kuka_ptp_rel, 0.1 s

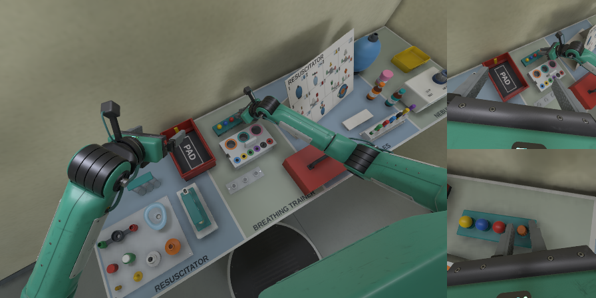R joints 31 13 -38 71 -153 50 2, 736 -94 52, 57 30 -76, 46 -89 0, 25. L joints 39 57 -27 130 -115 74 23, 550 227 422, 59 -44 -68, -55 -83 7, 110. Torso joints 818. Base. Camera 234 160 895, 39 -12 -91, -40 -92 -5

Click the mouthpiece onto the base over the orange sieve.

R: PTP_REL {A1 -0.14, A2 0.45, A3 0.13, A4 1.52, A5 -0.05, A6 1.08, A7 0.45}
L: PTP_REL {A1 -1.01, A2 0.23, A3 -0.01, A4 -0.64, A5 -0.26, A6 -1.11, A7 -0.86}
L: GRIP(103.0)
